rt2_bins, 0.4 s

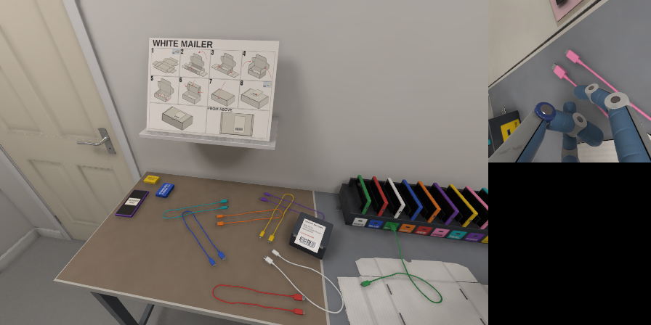R 419 -670 50, 33 -52 -79, -42 66 -62, 23, tips 0 28 101, 13 8 147, -13 8 146. Base. Camera 26 165 719, 79 13 -60, 17 -99 0

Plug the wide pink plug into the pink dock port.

0 133 120 125 128 128 130 213 128 128 128 128 128 128 128 128 128 128 128 128
